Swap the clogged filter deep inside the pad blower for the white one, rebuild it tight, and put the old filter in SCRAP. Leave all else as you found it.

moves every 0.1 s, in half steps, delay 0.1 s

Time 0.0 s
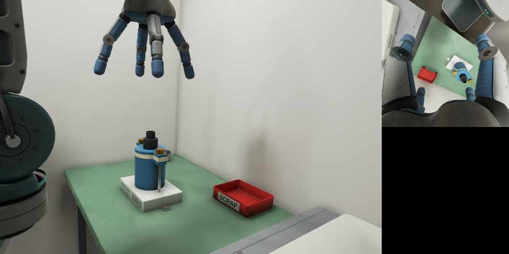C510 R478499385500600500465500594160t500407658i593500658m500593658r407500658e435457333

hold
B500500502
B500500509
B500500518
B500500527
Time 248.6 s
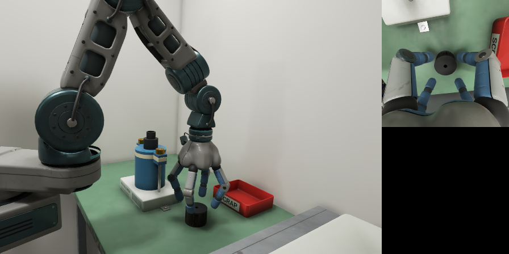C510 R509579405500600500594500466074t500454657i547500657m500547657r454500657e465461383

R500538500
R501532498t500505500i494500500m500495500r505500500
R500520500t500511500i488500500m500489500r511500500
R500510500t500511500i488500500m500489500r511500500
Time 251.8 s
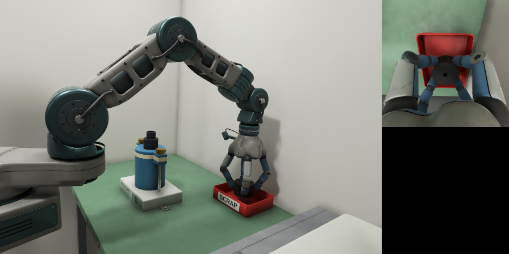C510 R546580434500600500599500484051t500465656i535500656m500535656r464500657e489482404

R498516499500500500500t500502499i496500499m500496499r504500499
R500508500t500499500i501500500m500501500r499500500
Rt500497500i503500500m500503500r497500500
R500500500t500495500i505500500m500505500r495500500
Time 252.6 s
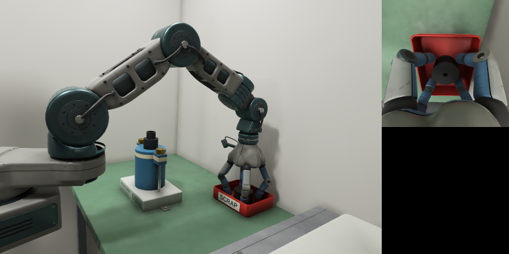C510 R546587434500600500599500485070t500455657i544500657m500544657r456500657e491484405

R500482500e496496489
R498462499
R493432495
R483408493t500491500i508500501m500509500r491500501
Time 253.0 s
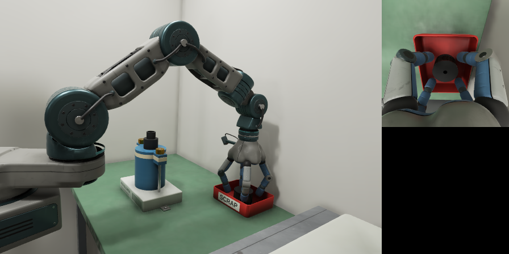C510 R546584434500600500599500485074t500454657i547500657m500546658r454500657e490483404

R466394488t500482500i518500501m500518500r482500501
R453394482
R449402478
R452416480
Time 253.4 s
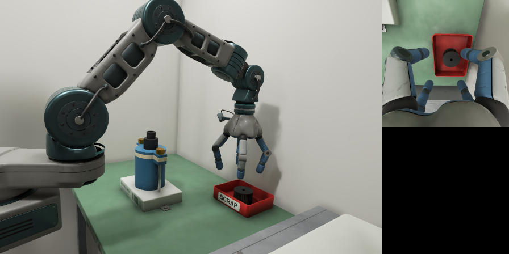C510 R539562431501600500599499485102t500439658i560500658m500560658r440500658e480472398

R465440485
R477464492
R490486498
hold
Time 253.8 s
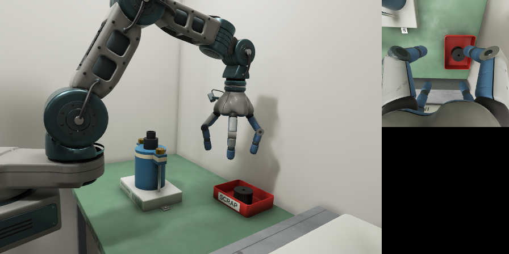C510 R532549428501600500599500484109t500436657i564500658m500564658r436500658e471465393

R500500500
hold
hold
hold
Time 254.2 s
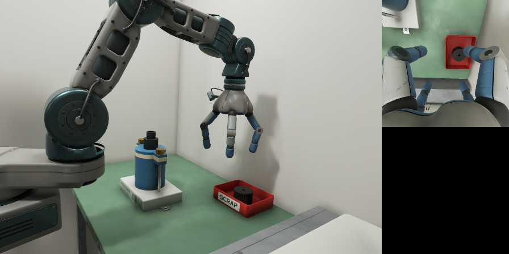C510 R531548428500600500599500485109t500436657i564500658m500564658r436500658e470465394

hold
hold
hold
hold
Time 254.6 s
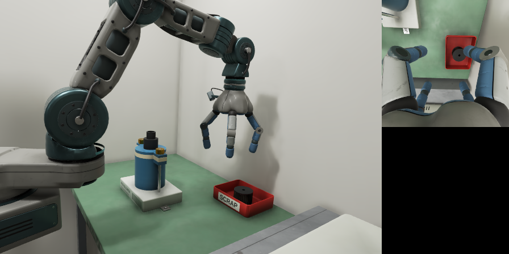C510 R531548428500600500599500485109t500436657i564500658m500564658r436500658e471465394

hold
hold
hold
hold
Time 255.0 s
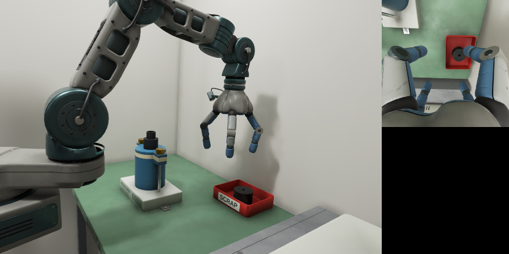C510 R531548428500600500599500485109t500436657i564500658m500564658r436500658e471465394

done
